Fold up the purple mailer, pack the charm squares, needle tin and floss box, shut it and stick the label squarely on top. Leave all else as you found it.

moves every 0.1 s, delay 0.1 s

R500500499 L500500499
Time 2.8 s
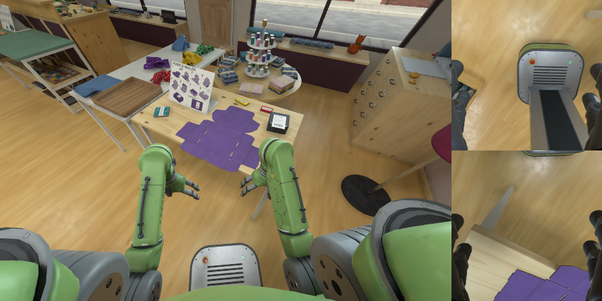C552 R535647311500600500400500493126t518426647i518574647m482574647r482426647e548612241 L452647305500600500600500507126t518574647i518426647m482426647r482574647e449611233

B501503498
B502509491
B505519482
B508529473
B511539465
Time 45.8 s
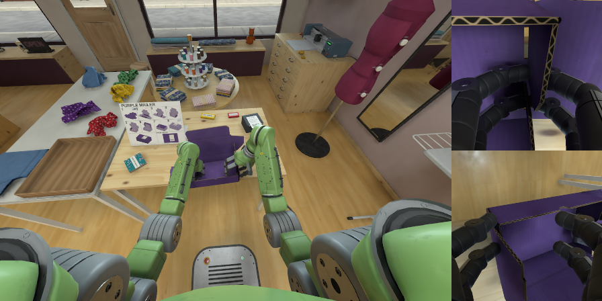C552 R508656338464593497407464492059t518462646i518537646m482538647r482460647e543630271 L458687352498599513400499491000t519510647i518497638m482494640r482508641e452623267

R472518498500499499500r500516499
R479523500500499499500r500515499
R488524501r500512499
R495522501500500500500
R499514500r500503500
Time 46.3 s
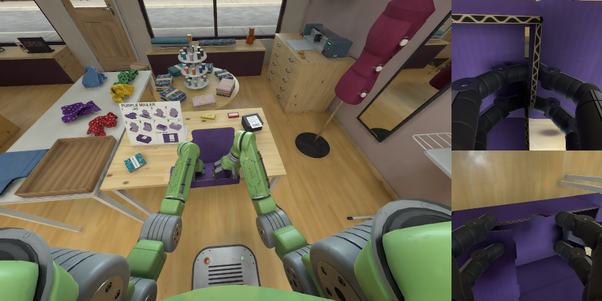C552 R496665337466594496406466491059t518462646i518537646m482538647r482467646e539634272 L459687352498599513400499491000t519509646i518496639m482494640r482507641e452623267

Rr500499501
Rr500496501
R499501500r500494502
R501498501r500492502
R513485507r500491502
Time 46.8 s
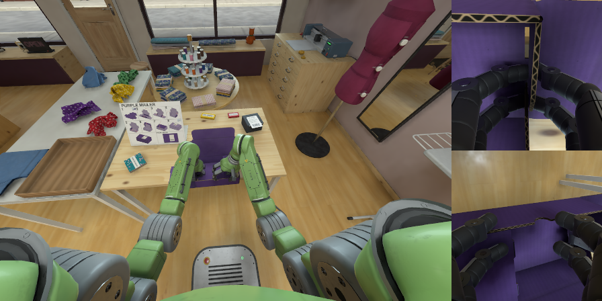C552 R495668337466594497406466491059t518462646i518537646m482538647r482470645e539635271 L459687352498599513400499491000t519510646i518496639m482494640r482507641e452623267

R528471514r500491501
R540469519r500492500
R546477519r500494500
R550485519500500500500r500499500
R552491518r500502500
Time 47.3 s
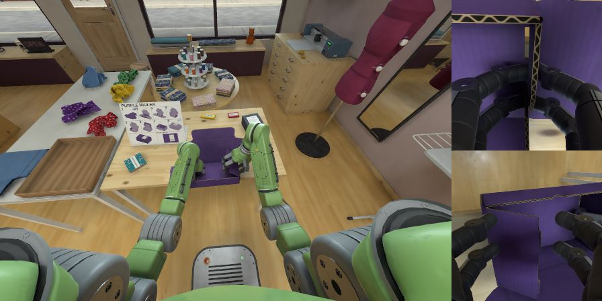C552 R510657344466594497407465491059t518462646i518537646m482538647r482460647e542629277 L459687351498599513400499491000t519510646i518496639m482494640r482507641e452623267

R553496516
R553499515
R553502514
R552505513
R542516510
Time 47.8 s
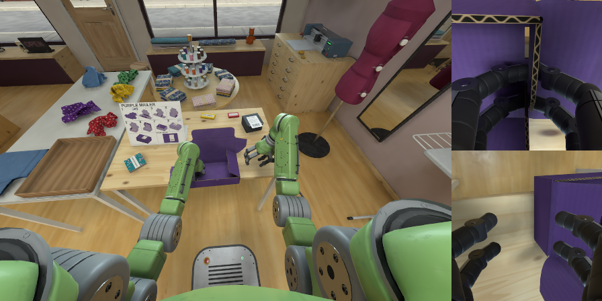C552 R540656353465594496407465491059t518462646i518537646m482538647r482461647e554621284 L459687351498599513400499491000t519510646i518496639m482494640r482507641e452623267

R530526508
R512532504
R496530501
R481520498 L499509496497500499500
R472507497 L499507497495500499500
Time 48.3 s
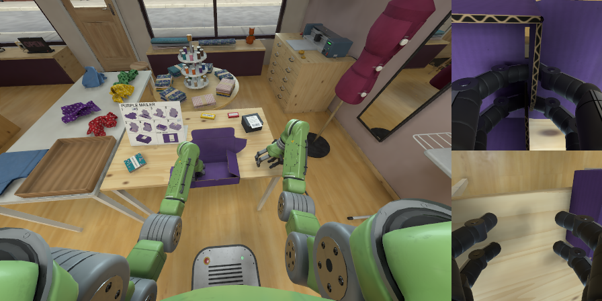C552 R550668355465594496407465491059t518462646i518537646m482538647r482461647e556626285 L458687351498599513400499491000t519510647i518496639m482494640r482507641e452623267

R468498496 L499506497493500498500
R468495496 L499504497493500499500
R470494496500500499500 L499504497
R470495496500500498500
R469495496501500498500
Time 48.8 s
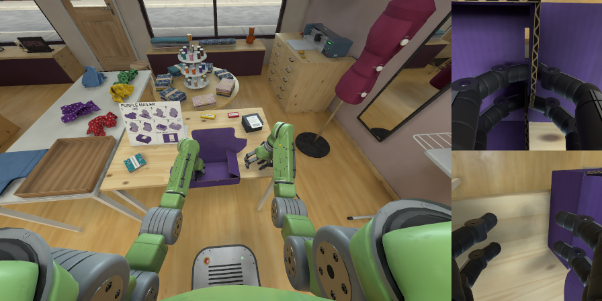C552 R535668354467594497406466491059t518462646i518537646m482538647r482461647e551629281 L459687351499600505400499491000t518510647i518496639m482494640r482507641e452621271

R469496496501500496500
R470501496501500493500
R471506497501500491500
R475514497501500489500
R480522497501500487500 L499505497498500499500
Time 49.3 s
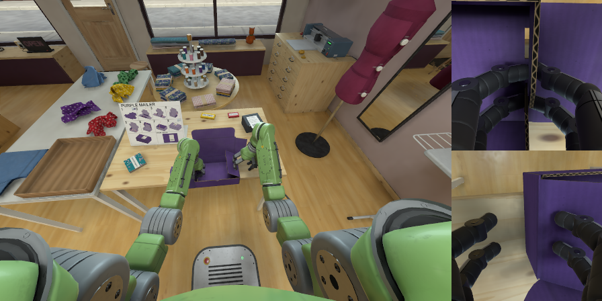C552 R519669352478598498403478491058t518462646i518536646m482537646r482461647e542630280 L459687351499600505400499491000t518510647i518496639m482494641r482507641e452621271

R487528498501500487500i500502500 L499508497497500499500
R493529498501500488500i500502501 L499510497495500499500
R498520499501500492500i500501501m500501500 L500510497
hold
Rm500499500
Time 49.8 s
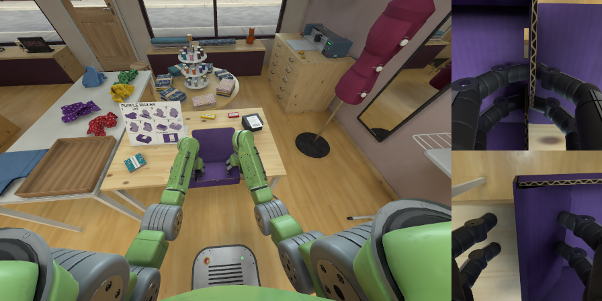C552 R515680352496600499401496491061t518462646i518539647m482539646r482461647e538632280 L459687351500600502400500491000t518510647i518496639m482494640r482507640e452620274

R501501500
hold
R500501500i500498500m500498501
Rm500497501
R500501500501500500500t500504500i500499500m500499500r500505500
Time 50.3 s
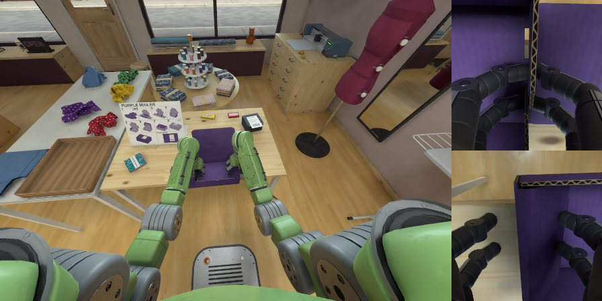C552 R515680352496600500401496490061t518462646i518540647m482539647r482461647e538632280 L459687351500600502400500491000t518510647i518496639m482494640r482507640e452620274

R500503500503500502500t500505500i500500499m500501500
R501504499504500503500t500505500r500505500
R501505499505499503500t500505500r500505500
R501504499505499503500t500505500i500500501r500506500
R500505498505500503500t500505500r500506500
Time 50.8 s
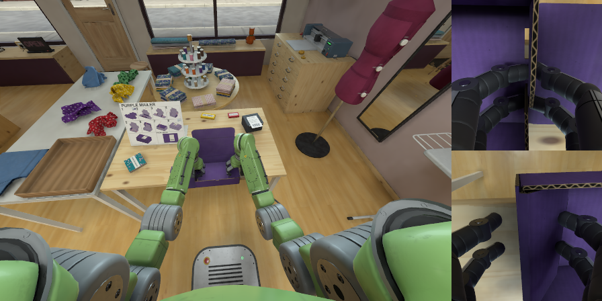C552 R515681352493600505401493490056t518468647i518540646m482540647r482467647e539634276 L459687351500600502400500491000t518510647i518496639m482494640r482507640e452620274

R500505498506500503500t500505500r500506500
R500505498506500503500t500505500i500499500r500506500
R501504499506499503500t500505500i500499500r500506500
R500505499505499503500t500505500i500499500r500506500
R500505498505499503500t500505500i500499500r500506500
